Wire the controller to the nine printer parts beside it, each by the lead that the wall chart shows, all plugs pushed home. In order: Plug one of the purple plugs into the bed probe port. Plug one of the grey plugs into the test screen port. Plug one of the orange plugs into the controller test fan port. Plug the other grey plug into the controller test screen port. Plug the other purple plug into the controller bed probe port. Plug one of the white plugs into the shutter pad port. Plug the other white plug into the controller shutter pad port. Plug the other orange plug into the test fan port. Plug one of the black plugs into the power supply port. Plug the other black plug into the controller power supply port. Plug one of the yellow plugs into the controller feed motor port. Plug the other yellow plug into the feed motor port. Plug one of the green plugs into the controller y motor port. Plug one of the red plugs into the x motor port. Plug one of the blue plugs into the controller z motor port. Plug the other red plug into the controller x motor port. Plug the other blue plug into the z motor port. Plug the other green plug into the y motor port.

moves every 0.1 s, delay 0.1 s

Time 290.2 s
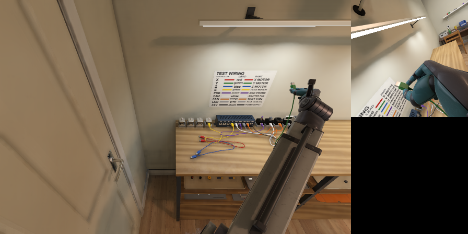C539 R639592410487529595599500514000t515536621i516561622m507532570r492529564l483531557e602588340

R510540529494507500500
R498540533493506500500
R489540536493505499500
R484540537493504500500
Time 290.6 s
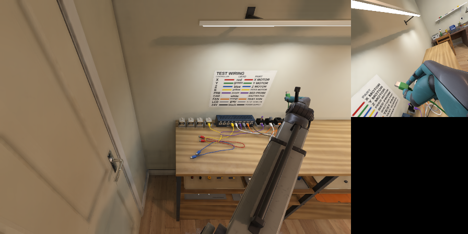C539 R644610421496537593600500504000t515536621i516561622m507532570r492529564l483531557e604599353

R479540535492502500500
R475540532492502500500
R471540528491501500500
R468540525491500500500
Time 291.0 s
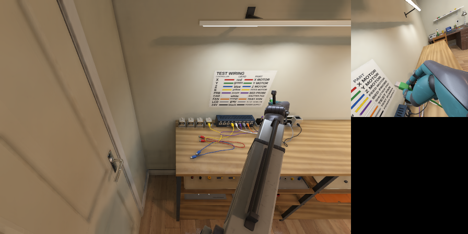C539 R637628436500546589600500500000t515536621i516561622m507532570r492529564l483531557e596609369

R467540524491500500500t503514495i502485496
R468541524491500500500t503512496i502487497
R469541525490500500500t503514495i502485496
R471542526490500500500t502514495i501488497
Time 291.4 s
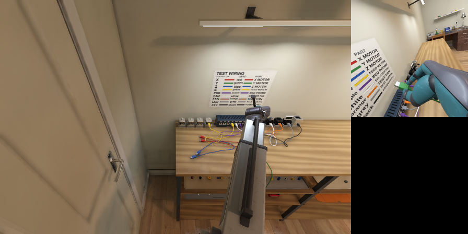C539 R623646446501557582600500499000t515535622i517560622m507532570r492529564l483531557e585620380

R474540525490500501500t502516494i501487496
R476538523490500501500t503517493i502486496
R477540521490499500500
R479544517489499500500i503484495
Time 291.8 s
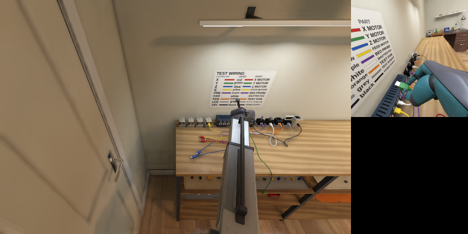C539 R612663456501569573600500499000t515535622i516561622m507532570r492529564l483531557e576630394

R484546510487499500500
R487546504487499500500
R490544502488499500500
R492541503489499500500
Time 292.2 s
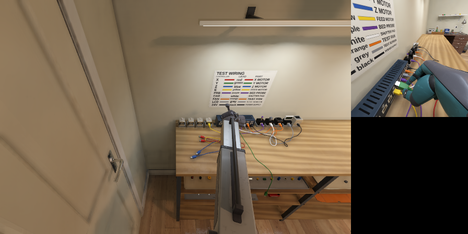C539 R604686460500581558600500500000t516536622i517561622m507532570r492529564l483531557e570645405

R496533506492500500500
R498524509496500501500
R499517510t502513495i501486496
R499510509t501508498i500492498m500500499
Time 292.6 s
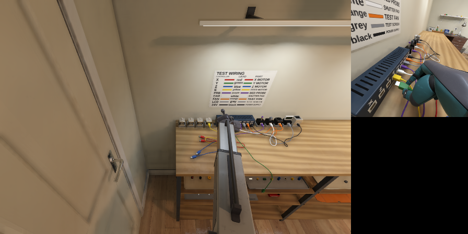C539 R603698462500586550600500501000t516536622i517561622m507532570r492529564l483531557e570652410

R499505506t501506498i500494498
R500502503m500500501
Ri501494499l501500501
R500500501
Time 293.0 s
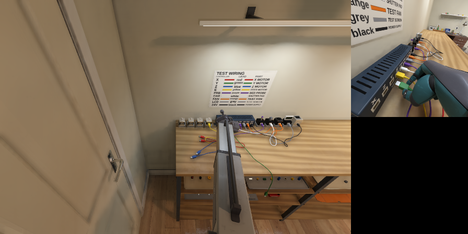C539 R602702464499587550600500501000t516535622i516562622m507532570r492529564l483531557e570654413

hold
Rt501507498i501491498
hold
hold
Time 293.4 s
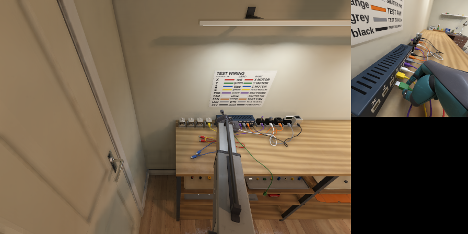C539 R603702465499587550600500501000t516535622i516562622m507532571r492529564l483531557e570654413

hold
hold
R499500500
R499500499
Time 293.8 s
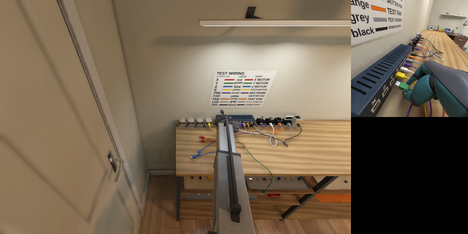C539 R603702465499587550600500501000t516535622i516561622m507532571r492529564l483531557e570654413

hold
hold
hold
hold
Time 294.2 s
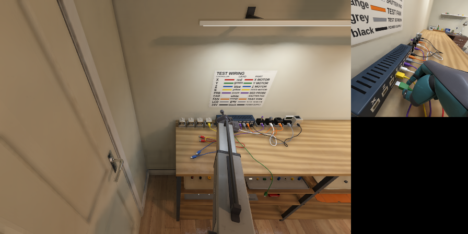C539 R602702464499587550600500501000t516535622i516561622m507532571r492529564l483531557e570654412

hold
hold
hold
hold
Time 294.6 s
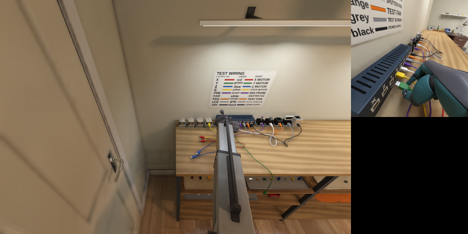C539 R602702464499587550600500501000t516535622i516561622m507532571r492529564l483531557e570654412

hold
R500499504
R500498506
R499499506
R499499505
